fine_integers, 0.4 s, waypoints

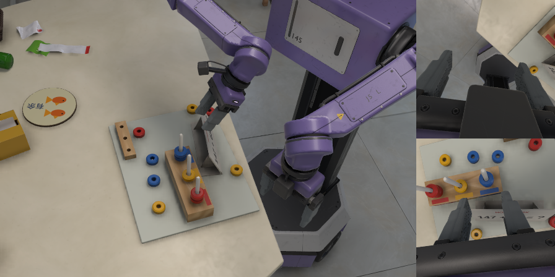R 456 -79 194, 45 -23 -87, -47 -89 -1, 45. L 549 240 265, 0 0 -100, 0 -100 0, 94. Base. Camera 1068 460 1098, -49 -41 -77, -70 71 6
45602,-7861,19397,28381,-7029,7644,4545,54914,24007,26470,-31414,7,-9,9400,0,0,0

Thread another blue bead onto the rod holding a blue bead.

43377,-6687,21437,28309,-6989,7649,4545,54927,23977,26483,-31414,8,-19,9400,-8,0,3
